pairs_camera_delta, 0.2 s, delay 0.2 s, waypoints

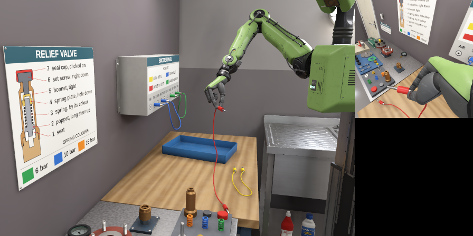R 172 -52 1317, 16 96 -25, -96 9 -27, 0, tips 16 37 124, 16 56 126, 6 44 65, -10 42 58. Base. Camera 599, 1 -98 -22

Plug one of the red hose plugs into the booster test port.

position x=-30 y=-1 z=+24 rotation rx=+1.3 ry=+9.5 rz=+14.6 thumb thumb_x=+1 thumb_y=+7 thumb_z=-2 index index_x=+1 index_y=-8 index_z=-2 middle middle_x=+0 middle_y=+0 middle_z=+0 ring ring_x=+0 ring_y=+0 ring_z=+0
